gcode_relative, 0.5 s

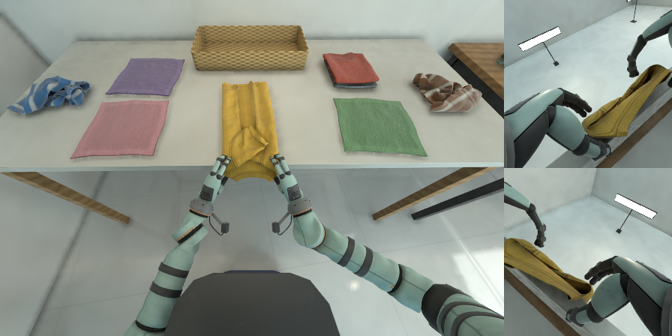R 476 -66 6, 87 37 -32, 29 12 95, 54, tips 13 6 105, 18 73 105, 3 73 105. L 476 73 3, 87 -37 -32, -29 13 -95, 56, tips 13 -3 105, 17 -71 105, 4 -72 105. Base. Head 0 45. Camera 198 0 467, 51 0 -86, 0 -100 0

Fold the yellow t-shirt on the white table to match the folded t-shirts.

T1 G91 G1 X-0.4 Y0.3 Z2.6 A0.0 B0.0 C0.0 S38.1
T1 M100 (thumb) 0.1 7.6 0.0
T1 M100 (index) -0.1 -9.8 0.0
T1 M100 (middle) 0.1 -8.8 0.1
T2 G91 G1 X-0.3 Y0.4 Z3.4 A0.0 B0.0 C0.0 S37.4
T2 M100 (thumb) 0.2 -8.2 -0.1
T2 M100 (index) 0.0 7.9 0.2
T2 M100 (middle) 0.0 7.9 0.1
